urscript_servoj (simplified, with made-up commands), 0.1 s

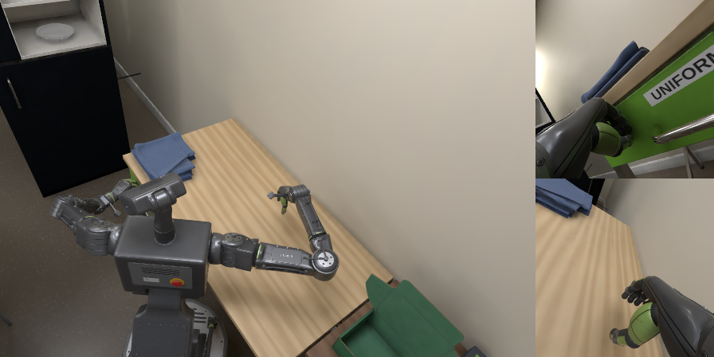R joints 66 103 -57 122 92 -59 12, 372 -417 990, 0 0 -100, 99 17 -1, 57, tips 15 10 125, 21 83 125, 4 83 125, -12 84 121, -27 86 109. L joints 61 47 -115 57 66 49 20, 596 292 731, 62 -42 -67, -55 38 -75, 3, tips 15 -37 124, 21 -54 124, 4 -56 125, -13 -57 122, -28 -59 110. Torso joints 365. Base. Camera -652 -202 2217, 69 -9 -72, 2 -99 14
right: servoj([1.1505, 1.8038, -0.9955, 2.1209, 1.6091, -1.0324, 0.2108])
right: rq_move(103)
right: set_thumb([0.015, 0.010, 0.125])
right: set_index([0.021, 0.083, 0.125])
right: set_middle([0.004, 0.083, 0.125])
right: set_ring([-0.012, 0.084, 0.121])
right: set_little([-0.027, 0.086, 0.109])
left: servoj([1.0576, 0.8271, -2.0011, 0.9955, 1.1514, 0.8608, 0.3568])
left: rq_move(248)
left: set_thumb([0.015, -0.037, 0.124])
left: set_index([0.021, -0.054, 0.124])
left: set_middle([0.004, -0.056, 0.125])
left: set_ring([-0.013, -0.057, 0.122])
left: set_little([-0.028, -0.059, 0.110])
set_torso([0.365])
set_base([0.000, 0.000, 0.0000])

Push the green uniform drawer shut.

right: servoj([1.1500, 1.8024, -0.9959, 2.1187, 1.6092, -1.0323, 0.2097])
right: set_thumb([0.015, 0.010, 0.124])
left: servoj([1.0578, 0.8097, -1.9956, 0.9862, 1.1536, 0.8527, 0.3563])
left: rq_move(236)
left: set_thumb([0.015, -0.038, 0.124])
left: set_index([0.021, -0.063, 0.126])
set_base([0.000, 0.000, 0.0004])
